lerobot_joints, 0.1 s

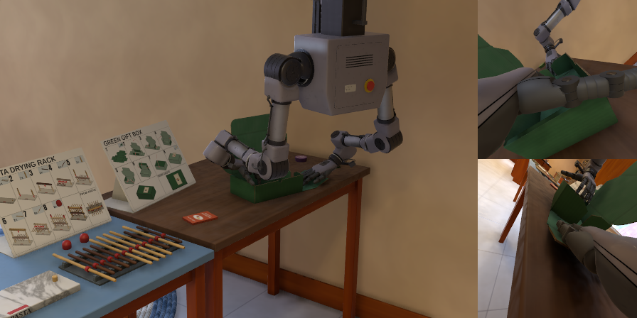R joints 0 19 82 70 -79 -93, 376 -253 764, 5 22 -97, 15 96 23, 30, tips 55 104 74, 30 143 97, 5 155 100, -20 144 98, -44 122 85. L joints 3 0 98 54 -96 -78, 391 103 853, -3 -29 -96, -5 96 -28, 82, tips 115 1 64, 24 -86 126, 5 -106 125, -16 -107 122, -39 -99 105. Torso joints 551. Base. Camera -1662 1582 1707, 79 -55 -28, -57 -82 0
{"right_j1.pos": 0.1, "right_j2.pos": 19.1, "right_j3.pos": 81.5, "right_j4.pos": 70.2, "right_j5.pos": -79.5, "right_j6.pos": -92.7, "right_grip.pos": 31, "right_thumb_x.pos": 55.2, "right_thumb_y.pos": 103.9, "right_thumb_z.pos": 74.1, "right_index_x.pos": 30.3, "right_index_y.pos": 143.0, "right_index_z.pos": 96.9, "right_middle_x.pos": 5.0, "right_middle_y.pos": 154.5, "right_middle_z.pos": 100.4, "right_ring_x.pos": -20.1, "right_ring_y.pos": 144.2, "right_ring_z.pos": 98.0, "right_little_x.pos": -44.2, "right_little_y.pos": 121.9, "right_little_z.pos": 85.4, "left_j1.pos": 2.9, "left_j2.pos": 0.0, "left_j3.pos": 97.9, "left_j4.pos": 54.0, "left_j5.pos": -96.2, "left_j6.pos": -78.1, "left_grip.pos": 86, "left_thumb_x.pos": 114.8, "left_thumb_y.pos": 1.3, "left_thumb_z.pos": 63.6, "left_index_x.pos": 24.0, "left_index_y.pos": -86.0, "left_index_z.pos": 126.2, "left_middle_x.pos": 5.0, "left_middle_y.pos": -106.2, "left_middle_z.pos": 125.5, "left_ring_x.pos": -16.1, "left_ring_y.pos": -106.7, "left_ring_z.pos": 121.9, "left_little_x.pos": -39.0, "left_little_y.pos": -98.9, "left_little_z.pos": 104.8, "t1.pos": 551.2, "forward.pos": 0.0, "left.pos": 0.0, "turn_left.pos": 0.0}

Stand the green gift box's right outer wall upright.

{"right_j1.pos": -0.3, "right_j2.pos": 16.4, "right_j3.pos": 82.0, "right_j4.pos": 61.0, "right_j5.pos": -79.2, "right_j6.pos": -89.7, "right_grip.pos": 16, "right_thumb_x.pos": 55.3, "right_thumb_y.pos": 103.9, "right_thumb_z.pos": 74.2, "right_index_x.pos": 28.3, "right_index_y.pos": 131.1, "right_index_z.pos": 108.1, "right_middle_x.pos": 5.0, "right_middle_y.pos": 126.4, "right_middle_z.pos": 123.4, "right_ring_x.pos": -19.1, "right_ring_y.pos": 136.7, "right_ring_z.pos": 106.0, "right_little_x.pos": -44.0, "right_little_y.pos": 121.9, "right_little_z.pos": 85.5, "left_j1.pos": 3.6, "left_j2.pos": -1.0, "left_j3.pos": 97.3, "left_j4.pos": 49.3, "left_j5.pos": -98.0, "left_j6.pos": -77.2, "left_grip.pos": 88, "left_thumb_x.pos": 114.6, "left_thumb_y.pos": 1.0, "left_thumb_z.pos": 63.6, "left_index_x.pos": 24.0, "left_index_y.pos": -90.0, "left_index_z.pos": 126.7, "left_middle_x.pos": 5.0, "left_middle_y.pos": -106.5, "left_middle_z.pos": 125.4, "left_ring_x.pos": -16.4, "left_ring_y.pos": -105.8, "left_ring_z.pos": 121.6, "left_little_x.pos": -40.0, "left_little_y.pos": -101.6, "left_little_z.pos": 102.9, "t1.pos": 549.8, "forward.pos": 0.1, "left.pos": 0.0, "turn_left.pos": 0.0}
